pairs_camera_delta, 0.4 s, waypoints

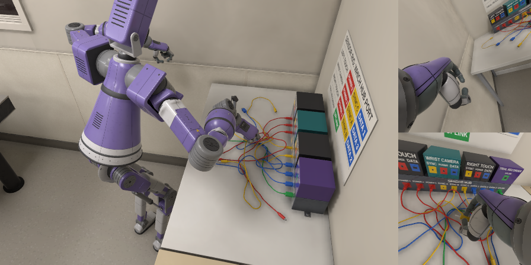R 228 23 1345, 18 44 88, 82 42 -38, 0, tips 18 35 106, 19 55 108, 6 45 63, -10 43 56. L -182 -385 1642, 21 69 70, -96 28 1, 7, tips 17 -31 106, 18 -63 108, 6 -43 74, -10 -40 66. Base. Camera 1041, -3 -72 -69

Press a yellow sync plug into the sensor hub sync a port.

R: position x=+59 y=-19 z=+19 rotation rx=+2.7 ry=+21.7 rz=+21.8 grip=+1 thumb thumb_x=+3 thumb_y=+22 thumb_z=-16 index index_x=+5 index_y=-22 index_z=-17 middle middle_x=+0 middle_y=+0 middle_z=+0 ring ring_x=+0 ring_y=+0 ring_z=+0 | L: position x=+0 y=+0 z=+1 rotation rx=-0.1 ry=+0.0 rz=+0.0 thumb thumb_x=+0 thumb_y=+0 thumb_z=+0 index index_x=+0 index_y=+0 index_z=+0 middle middle_x=+0 middle_y=+0 middle_z=+0 ring ring_x=+0 ring_y=+0 ring_z=+0 | base forward=+0 left=+0 turn_left=+0.0
